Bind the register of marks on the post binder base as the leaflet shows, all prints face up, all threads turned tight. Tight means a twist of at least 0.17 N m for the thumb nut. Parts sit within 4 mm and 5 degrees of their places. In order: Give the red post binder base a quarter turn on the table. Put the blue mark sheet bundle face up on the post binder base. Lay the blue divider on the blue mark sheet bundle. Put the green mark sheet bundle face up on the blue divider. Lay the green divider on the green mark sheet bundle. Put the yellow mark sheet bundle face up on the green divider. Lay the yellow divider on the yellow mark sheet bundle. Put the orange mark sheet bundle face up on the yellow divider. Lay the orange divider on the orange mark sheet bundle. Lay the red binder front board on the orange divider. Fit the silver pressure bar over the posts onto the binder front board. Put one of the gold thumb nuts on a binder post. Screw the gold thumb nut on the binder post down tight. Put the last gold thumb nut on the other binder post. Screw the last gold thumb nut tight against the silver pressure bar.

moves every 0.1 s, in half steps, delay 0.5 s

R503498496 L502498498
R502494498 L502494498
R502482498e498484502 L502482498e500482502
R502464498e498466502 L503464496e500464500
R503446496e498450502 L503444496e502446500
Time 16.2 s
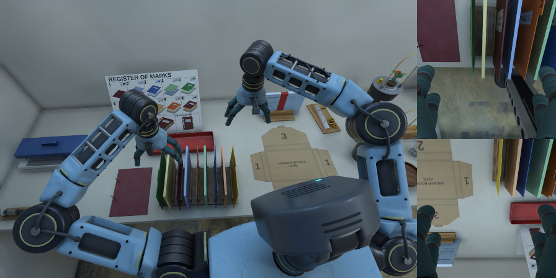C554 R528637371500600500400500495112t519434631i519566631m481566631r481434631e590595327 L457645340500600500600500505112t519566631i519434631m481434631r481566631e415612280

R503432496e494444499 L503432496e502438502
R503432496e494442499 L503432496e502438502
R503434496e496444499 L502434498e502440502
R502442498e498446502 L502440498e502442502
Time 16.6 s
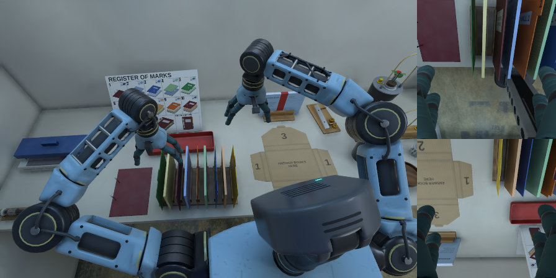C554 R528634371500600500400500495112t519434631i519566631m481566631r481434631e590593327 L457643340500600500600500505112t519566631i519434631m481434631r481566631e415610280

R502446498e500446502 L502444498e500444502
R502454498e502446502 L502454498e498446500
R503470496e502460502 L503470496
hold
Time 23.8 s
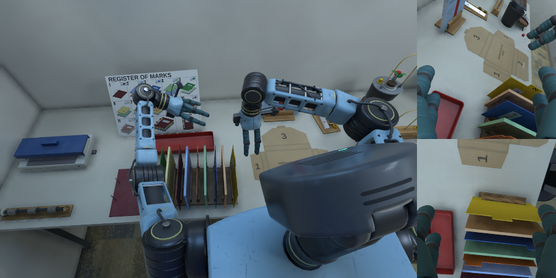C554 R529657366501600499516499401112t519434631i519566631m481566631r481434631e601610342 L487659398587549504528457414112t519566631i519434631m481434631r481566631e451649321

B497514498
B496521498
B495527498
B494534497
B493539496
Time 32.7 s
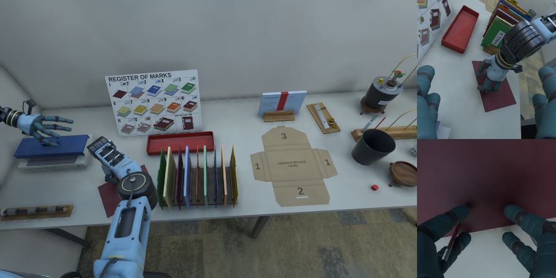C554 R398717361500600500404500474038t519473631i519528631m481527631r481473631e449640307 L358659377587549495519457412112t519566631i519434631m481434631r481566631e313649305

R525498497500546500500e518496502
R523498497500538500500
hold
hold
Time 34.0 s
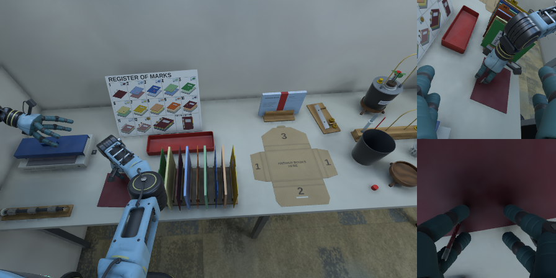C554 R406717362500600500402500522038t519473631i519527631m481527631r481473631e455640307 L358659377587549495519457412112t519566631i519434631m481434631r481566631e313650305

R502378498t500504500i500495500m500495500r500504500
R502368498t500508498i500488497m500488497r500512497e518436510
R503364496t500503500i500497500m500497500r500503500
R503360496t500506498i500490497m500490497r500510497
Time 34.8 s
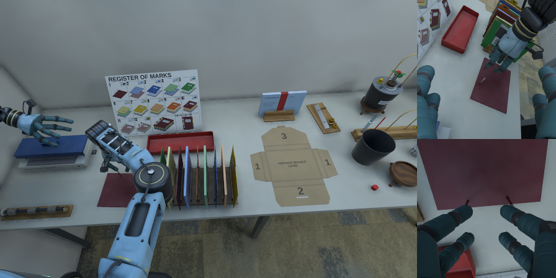C554 R406691362500600501401500512024t519480630i519520630m481520630r481480630e463626310 L358659377587549495519457412112t519566631i519434631m481434631r481566631e313650305

R597424477500494500500t500498501i500503502m500503502r500497502e581468476
R620458474498494500500t500499501i500503501m500503501r500497501
R632484472498494500500
R637502469498494500500
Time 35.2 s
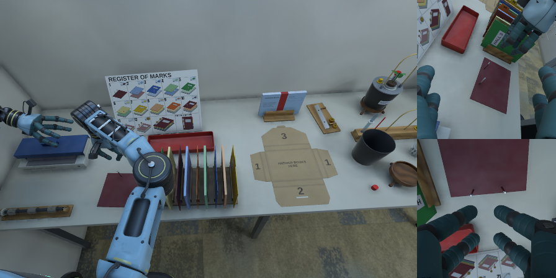C554 R407668361500600501401500512014t519484630i519514629m481514629r481486629e466617310 L358659377587549495519457412112t519566631i519434631m481434631r481566631e313650305

R639510470498492500500
R639512470498492500500
R639514470498492500500e585508434 L503500495
R637514469498494500500e578506428 L518504483
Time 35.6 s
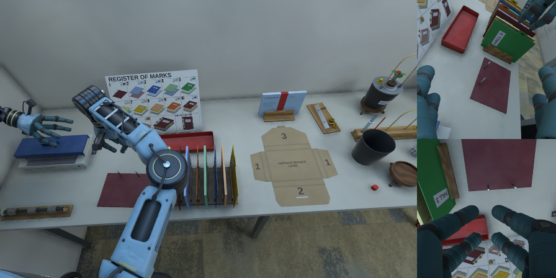C554 R422656359500600501400499509016t519483631i519515631m481515631r481485631e480613305 L358659377587549495519457412112t519566631i519434631m481434631r481566631e313650305

R637514469500494498500e570502429 L537508471
R633520470500494498500 L549512461
R622530472498494498500 L556512458500502500500
R590556478 L556514456
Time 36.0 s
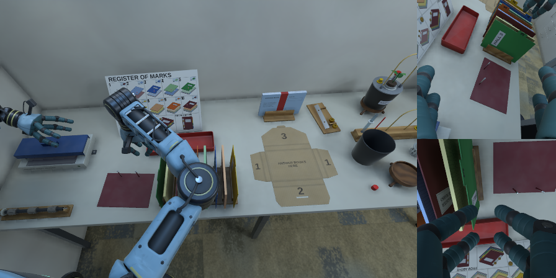C554 R444657355499600501400499504018t519483631i519517631m481517631r481483631e496615296 L358659377587549495519457412112t519566631i519434631m481434631r481566631e313650305

R556576485 L553512460
R526566493500498498500 L537510471
L520504484
hold
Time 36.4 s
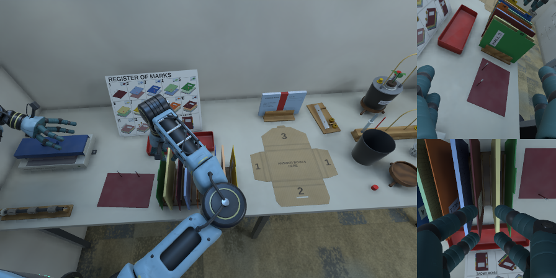C554 R466660350499600501400499501018t519483631i519517631m481517631r481483631e508616284 L363661373587549495520457412112t519566631i519434631m481434631r481566631e314655301

hold
R497500495500500500500
hold
hold
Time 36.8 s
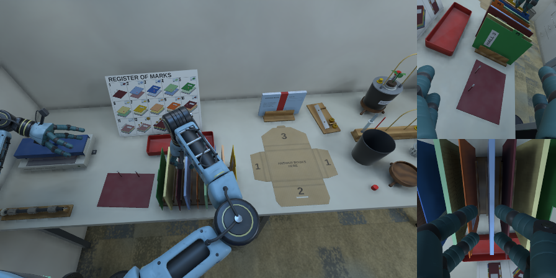C554 R476671349500600500400500499018t519483631i519517631m481517631r481483631e510620280 L372663368587549494519457412112t519566631i519434631m481434631r481566631e315660298

L498500498
R496498499 L496500499
hold
L496500499
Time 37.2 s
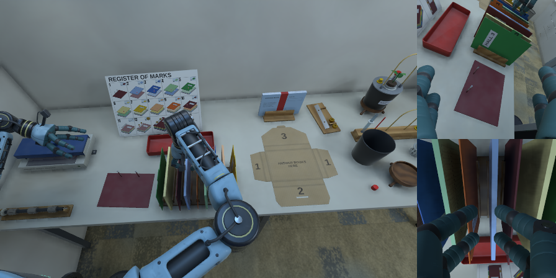C554 R476672348500600500400500499018t519483631i519517631m481517631r481483631e511620279 L372663367587549494519457412112t519566631i519434631m481434631r481566631e315660298

hold
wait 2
R489520504
R482542508
R482554508
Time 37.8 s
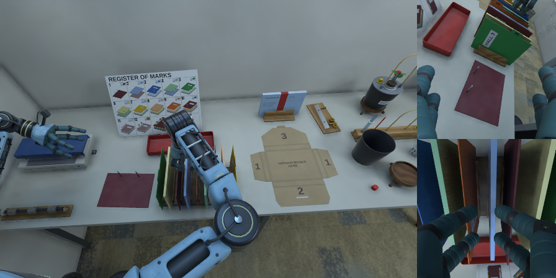C554 R476672349500600500400500499018t519483631i519517631m481517631r481483631e510620280 L372663368587549494519457412112t519566631i519434631m481434631r481566631e315660298

R489554506
R494548501
R498542498
R498528498
R500514498
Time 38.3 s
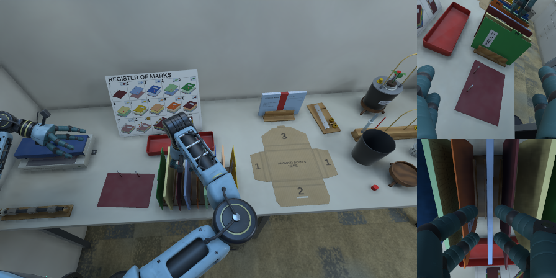C554 R474677350500600500400500499018t519483631i519517631m481517631r481483631e509622281 L372663368587549494519457412112t519566631i519434631m481434631r481566631e315660298

hold
Rt500505500i500496500m500496500r500504500
hold
Rt500505500i500496500m500496500r500504500
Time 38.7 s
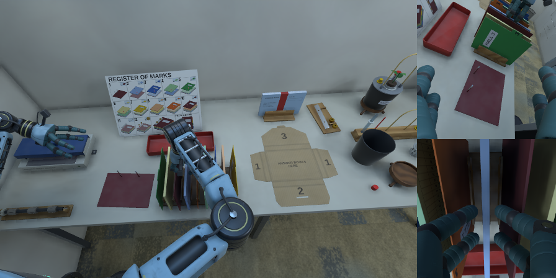C554 R473684350500600500400500499018t519483631i519517631m481517631r481483631e509624282 L372663368587549494519457412112t519566631i519434631m481434631r481566631e315660298

Rt500505500i500496500m500495500r500504500
Rt500505500i500496500r500504500
Rt500505500i500496500m500496500r500504500
Rt500500499i500500501m500501500r500504500
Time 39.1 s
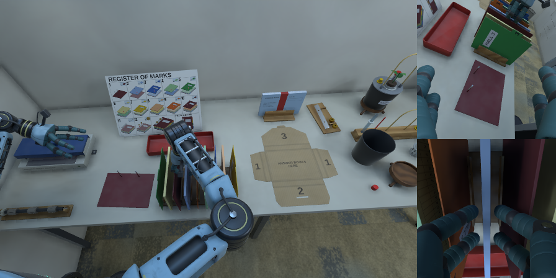C554 R473685350500600500400500499012t519486631i519515631m481515631r481485631e509624282 L372663368587549494519457412112t519566631i519434631m481434631r481566631e315660298

Rt500502499i500498499m500498499r500501500
Rt500514493i500480490m500480490r500518491
Rt500525485i500464475m500463475r500533476
Rt500532478i500456463m500456463r500542464
